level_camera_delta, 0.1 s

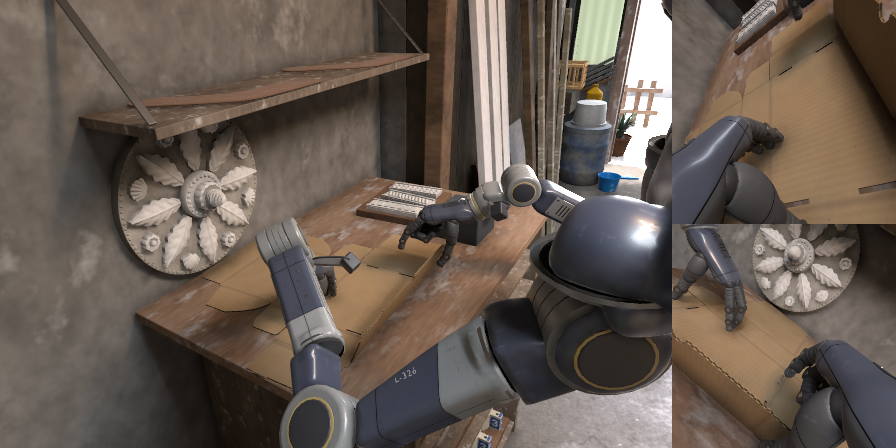R 154 497 895, -38 93 0, -89 -36 29, 49, tips 13 4 125, 15 92 125, 6 44 74, -10 40 67, -21 39 60. L -58 545 779, -1 100 4, -28 4 -96, 96, tips 15 12 123, 21 -106 124, 4 -106 125, -13 -107 122, -28 -104 102. Base. Camera 559, -2 42 91, 100 6 0

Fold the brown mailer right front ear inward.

R520515534495497503502t501498500i500500500m500499499r500500500l499500500 L499522496495498499492t507487504i500500500m498518503 B500500500
